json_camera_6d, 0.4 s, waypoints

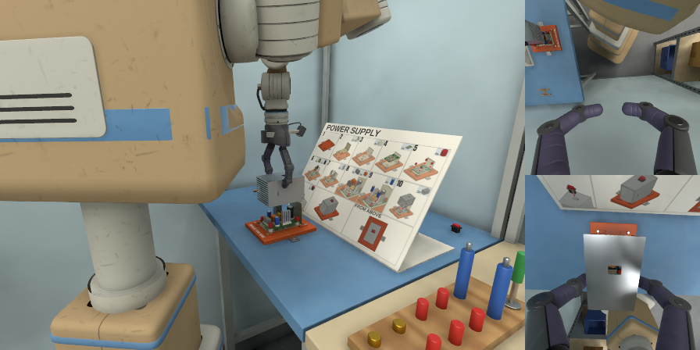R 38 15 724, 3 96 27, 45 23 -87, 61, tips 0 -39 141, 0 38 141. L -361 -254 662, 2 96 27, -91 13 -39, 25, tips 0 21 130, 0 -20 130. Base. Camera 350, -3 -96 -27
{"right": {"position": [0.038, 0.015, 0.724], "rotation": [0.894, -0.141, 0.424, 0.447, 0.228, -0.865], "gripper": 0.061, "thumb": [0.000, -0.039, 0.141], "index": [0.000, 0.038, 0.141]}, "left": {"position": [-0.361, -0.254, 0.662], "rotation": [0.413, 0.233, -0.880, -0.911, 0.131, -0.392], "gripper": 0.025, "thumb": [0.000, 0.021, 0.130], "index": [0.000, -0.020, 0.130]}, "base": [0.000, 0.000, 0.000]}

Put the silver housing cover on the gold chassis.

{"right": {"position": [0.040, 0.021, 0.719], "rotation": [0.894, -0.156, 0.420, 0.448, 0.330, -0.831], "gripper": 0.046, "thumb": [0.000, -0.001, 0.126], "index": [0.000, -0.015, 0.114]}, "left": {"position": [-0.361, -0.254, 0.662], "rotation": [0.413, 0.233, -0.881, -0.911, 0.132, -0.392], "gripper": 0.024, "thumb": [0.000, 0.022, 0.130], "index": [0.000, -0.021, 0.131]}, "base": [0.000, 0.000, 0.000]}
